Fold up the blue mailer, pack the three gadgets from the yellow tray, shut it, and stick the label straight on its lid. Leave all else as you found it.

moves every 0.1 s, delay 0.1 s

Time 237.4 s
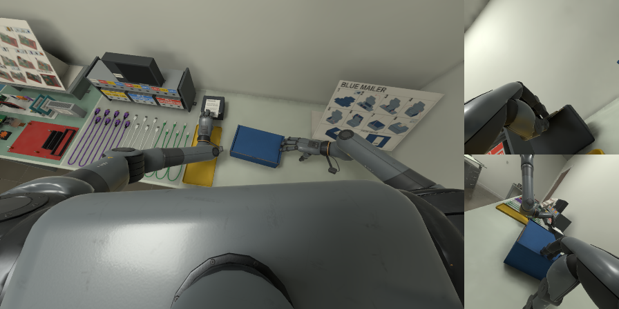C569 R572673321473596508413472541096t517489623i529604624m506605625r482605621e619581242 L473671376506547588496588453000t517460622i524445625m506444625r487451620e426601285 E497569

L501485504
L501480506t500494498m500504498r500501500
Rm500490502 L501479507m500503499
L501479509e488488507
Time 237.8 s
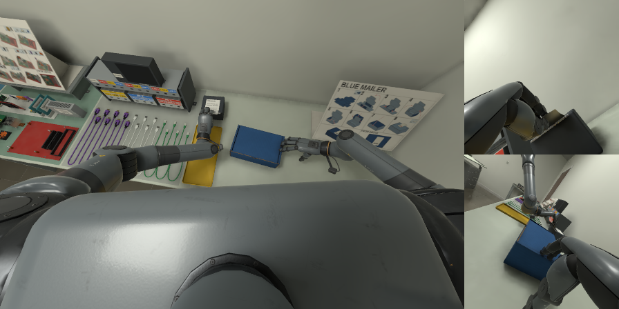C569 R572673321473596508413472541096t517489623i529604624m506605625r482604621e619581241 L473665377506548588496588453000t517460623i524447625m506446624r487451620e421599285 E497569

L501480511t501492498e491488508
L501482513e493490507
R502508498 L501484515e495492507
R502509498 L501484515
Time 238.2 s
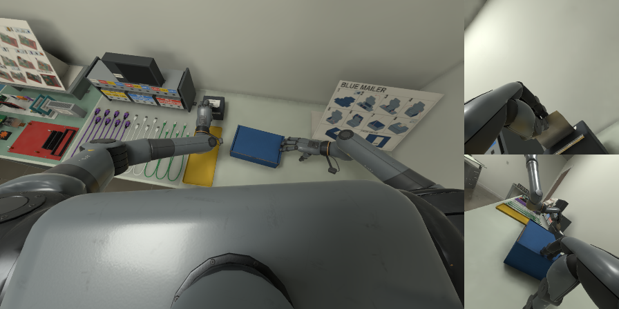C569 R572674321473596508413472541096t517489623i529604624m506605625r482604621e619581242 L473657381506547588496588453000t516460623i524448624m506447624r487452620e417594288 E497569

L501482515
L501482513
L502481511
L501477507
